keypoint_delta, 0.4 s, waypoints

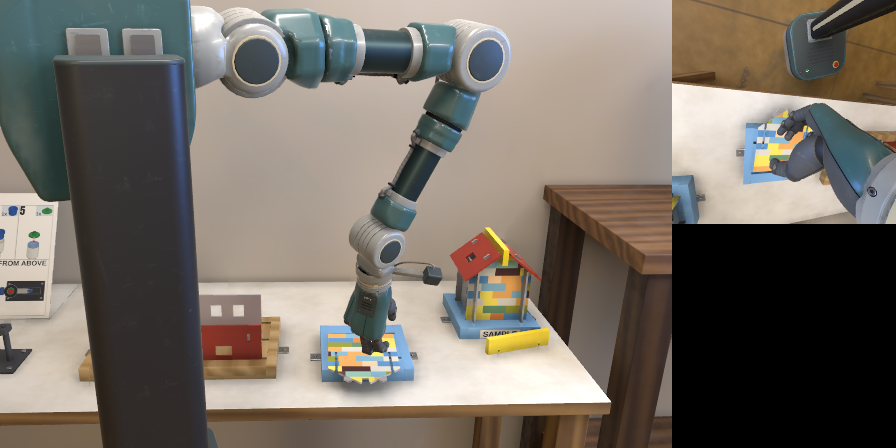R 99 547 1008, 29 63 72, -39 76 -51, 37, tips 15 20 124, 24 72 126, 6 72 126, -10 40 66, -21 39 60. Base. Camera 673, 0 32 95, 100 -1 0

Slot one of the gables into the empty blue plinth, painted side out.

R495546450444473526479453549t500511499i500491499m500491499r500500499l500500500 B500500500
